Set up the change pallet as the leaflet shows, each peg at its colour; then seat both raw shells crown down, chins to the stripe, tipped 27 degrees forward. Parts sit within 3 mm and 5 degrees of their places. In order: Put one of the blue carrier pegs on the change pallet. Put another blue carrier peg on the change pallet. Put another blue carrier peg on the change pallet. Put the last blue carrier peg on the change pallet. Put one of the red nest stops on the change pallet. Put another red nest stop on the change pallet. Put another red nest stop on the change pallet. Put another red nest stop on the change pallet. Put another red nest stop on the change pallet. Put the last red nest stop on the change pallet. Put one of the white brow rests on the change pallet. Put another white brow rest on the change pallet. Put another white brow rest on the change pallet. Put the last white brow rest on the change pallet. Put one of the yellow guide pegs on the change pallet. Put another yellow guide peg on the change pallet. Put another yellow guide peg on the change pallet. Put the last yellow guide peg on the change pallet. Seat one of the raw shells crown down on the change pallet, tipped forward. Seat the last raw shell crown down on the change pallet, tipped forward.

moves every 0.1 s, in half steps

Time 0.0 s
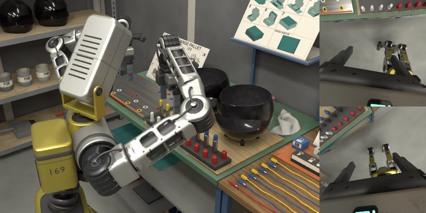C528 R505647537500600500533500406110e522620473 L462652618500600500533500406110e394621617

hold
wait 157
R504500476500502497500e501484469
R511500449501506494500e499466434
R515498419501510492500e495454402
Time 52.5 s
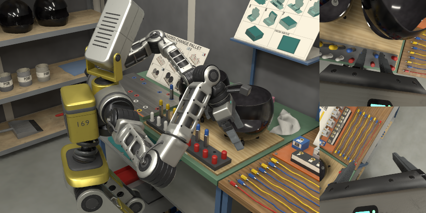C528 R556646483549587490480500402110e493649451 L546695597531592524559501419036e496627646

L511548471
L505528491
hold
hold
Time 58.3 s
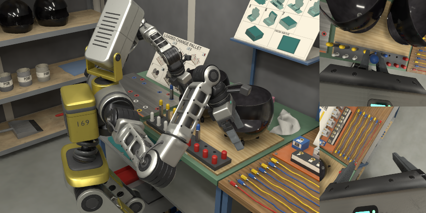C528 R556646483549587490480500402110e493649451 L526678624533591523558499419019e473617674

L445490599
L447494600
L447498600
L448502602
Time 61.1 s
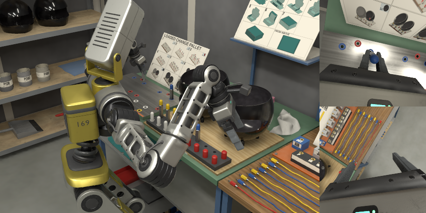C528 R556646483549587490480500402110e493649451 L475714770533591523558499419019e416652698

hold
hold
hold
hold
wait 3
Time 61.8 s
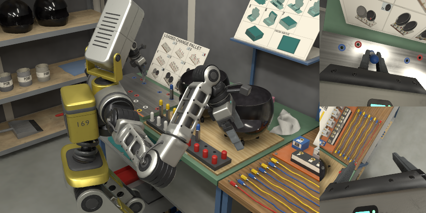C528 R556646483549587490480500402110e493649451 L475715770533591523558499419019e417652698

hold
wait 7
L501506502
L501514502
L500520500
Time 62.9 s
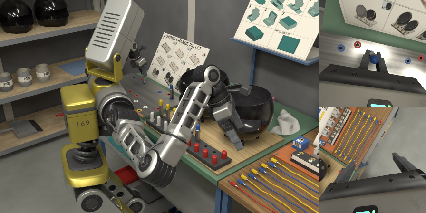C528 R556646483549587490480500402110e493649451 L475717770534591523558499419019e418652698

L500522500
L498524501
L500526500
L500518500501498502500
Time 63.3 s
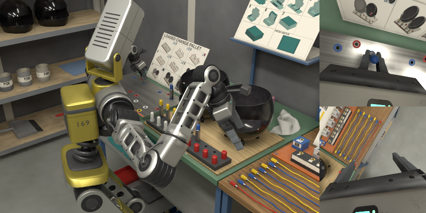C528 R556646483549587490480500402110e493649451 L475722770534591524559499419019e419653699

hold
hold
hold
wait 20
L500504500500502500517
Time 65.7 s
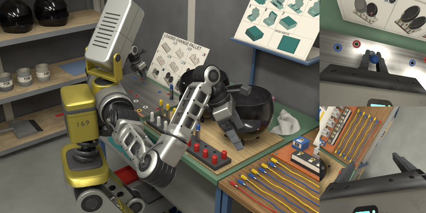C528 R556646483549587490480500402110e493649451 L475722770533591524559500419019e419653699

hold
L500502500500500500500
hold
hold
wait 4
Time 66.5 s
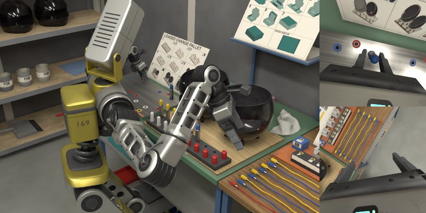C528 R556646483549587490480500402110e493649451 L475723770533591524559500419036e419653699

L500476500
L499448498
L495418494500502500500
L493400491502504499500
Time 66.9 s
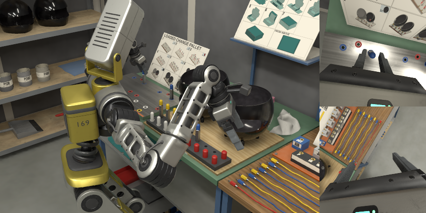C528 R556646483549587490480500402110e493649451 L475710770534591524558500418036e416652698

L490392485502504499500
L487392477502506499500
L487394467502510499500
L485398455503514500500
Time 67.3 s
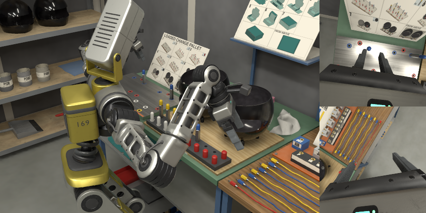C528 R556646483549587490480500402110e493649451 L472686764536590524553501415036e409653696

L489406440504516499500
L493416427504518499500
L501430410502522499500
L509444401503524500500
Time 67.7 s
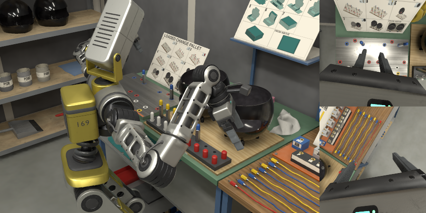C528 R556646483549587490480500402110e493649451 L471671750540589522543503410036e403656694

L516460394501524502500
L523474390500526503500
L531484387500526503500
L535492386498524504500
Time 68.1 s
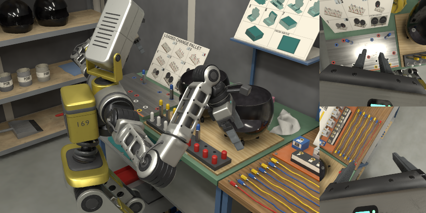C528 R556646483549587490480500402110e493649451 L476664724542589516524506403036e400658693

L541500387498524504500
L545506389499524506500
L546510390498522507500
L549514391496522508500
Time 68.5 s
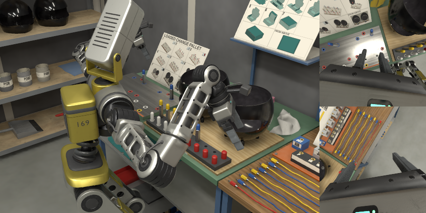C528 R556646483549587490480500402110e493649451 L483664704540591511511507401036e402656694

L550516392496520508500
L551520394498520507500
L553522395499520508500
L552524398497518510500e565456512
